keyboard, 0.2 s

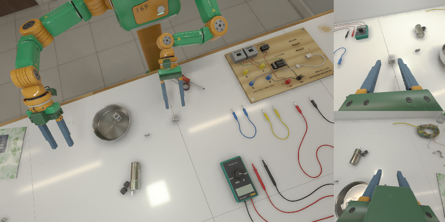R -395 585 108, 10 74 -67, -99 2 -13, 44. L -27 667 267, 12 56 -82, -99 -1 -14, 49. Camera 724, -8 94 34, 100 9 0

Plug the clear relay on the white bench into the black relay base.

L> d3
